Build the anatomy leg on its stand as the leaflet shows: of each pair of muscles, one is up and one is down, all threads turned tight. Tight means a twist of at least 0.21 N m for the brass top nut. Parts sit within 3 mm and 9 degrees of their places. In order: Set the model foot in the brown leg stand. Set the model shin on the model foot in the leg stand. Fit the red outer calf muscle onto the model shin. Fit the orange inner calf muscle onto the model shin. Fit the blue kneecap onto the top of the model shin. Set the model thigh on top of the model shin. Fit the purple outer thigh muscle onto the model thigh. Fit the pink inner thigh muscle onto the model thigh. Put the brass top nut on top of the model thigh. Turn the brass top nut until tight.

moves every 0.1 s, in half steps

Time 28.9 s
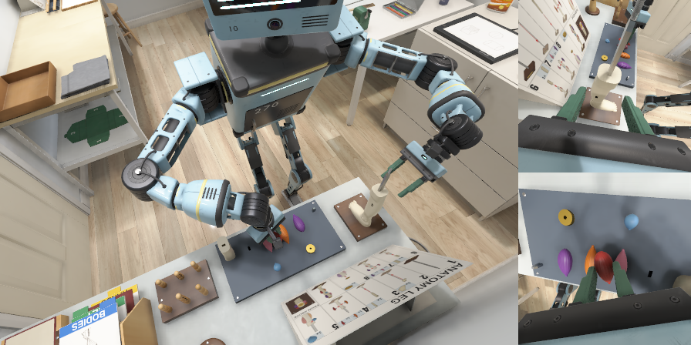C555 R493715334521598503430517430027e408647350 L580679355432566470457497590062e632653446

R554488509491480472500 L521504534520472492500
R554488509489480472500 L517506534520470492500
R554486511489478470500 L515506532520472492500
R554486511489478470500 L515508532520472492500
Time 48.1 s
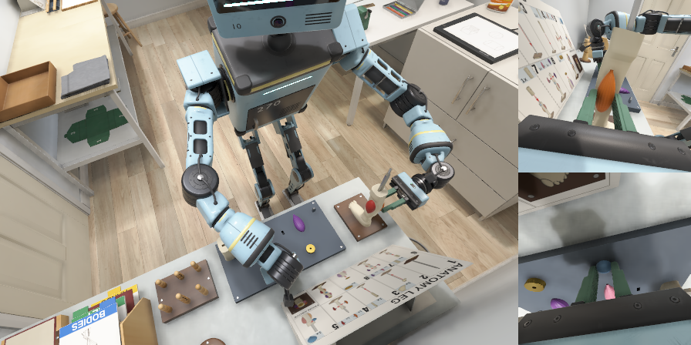C555 R492728313486594530409500459023e445651345 L575701349409510461460499592027e620684447

hold
L498500500
hold
R500498500 L498500500500500500518
R500478500
R502456504496500498500
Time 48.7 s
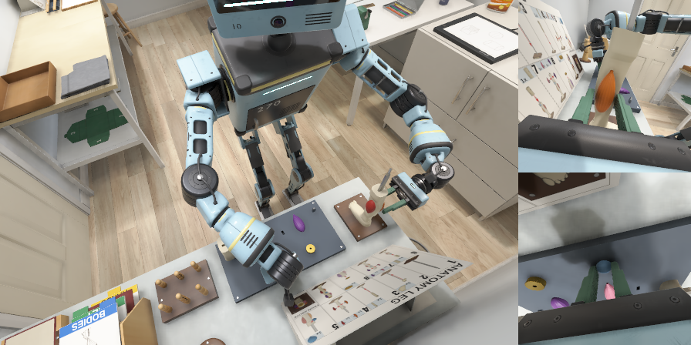C555 R492726313486594530409500459023e445651345 L575701349409510461460499592042e620684447

R518450516486500494500
R535456535476500490500e454454497
R545462545470500487500
R549466549466500485500 L504500502
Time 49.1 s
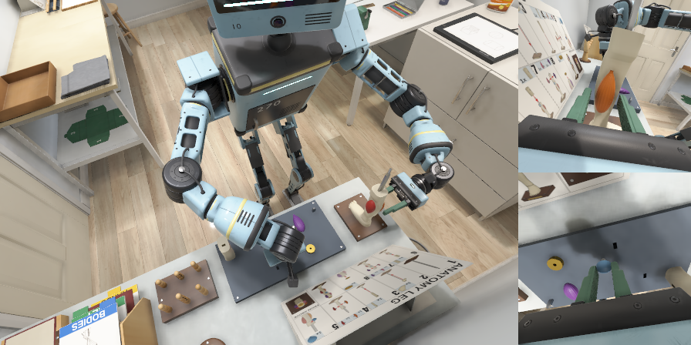C555 R499716319493599515409499459023e436641345 L575701349409510461460499592045e620684447

R551468549466500483500 L520500508
R551468549466500483500 L538500517502498498500
R551468549466500483500 L544498525510492496500
R551468551466500483500 L537496531518486492500
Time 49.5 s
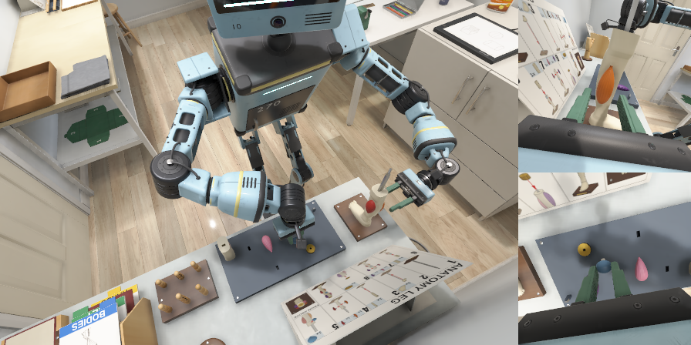C555 R509709330505599488409500459023e432635345 L581701353410512459458497591045e623682451

R551466551466500483500 L523494530524482490500
R551466549466500485500e530476499 L513494528528480491500
R551466549466500485500e542478499 L511492526528478489500
R551466547464500485500e554480501 L511494528528478489500
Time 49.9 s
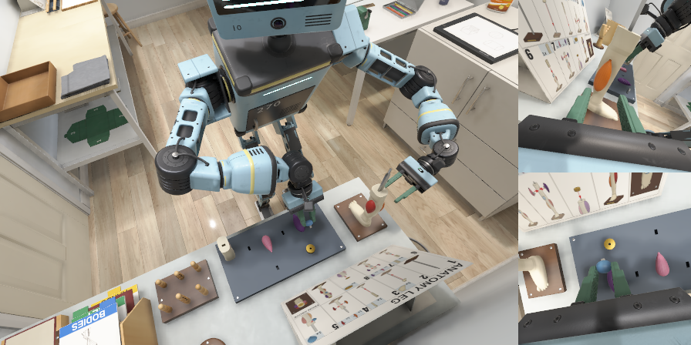C555 R519703340515593467409500458023e438631345 L585700358417526451446485583045e632675463

R553464545464500485500 L511490528528478489500
R553466545466500485500 L511494528528480489500
R555468543466500483500 L511496528528480489500
R557468539464500483500 L511492528528478489500
